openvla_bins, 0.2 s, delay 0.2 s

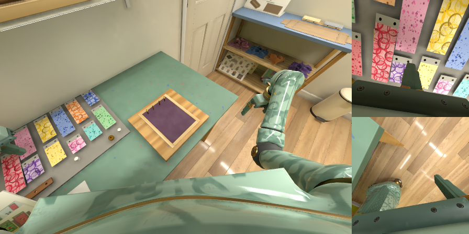R 415 -27 619, 0 52 86, 99 -9 6, 110. L -598 132 450, -1 52 86, 69 -61 38, 0. Base. Camera 532, 0 -52 -86

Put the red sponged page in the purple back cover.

128 128 128 128 128 128 255 119 131 128 128 129 129 98 128 128 128
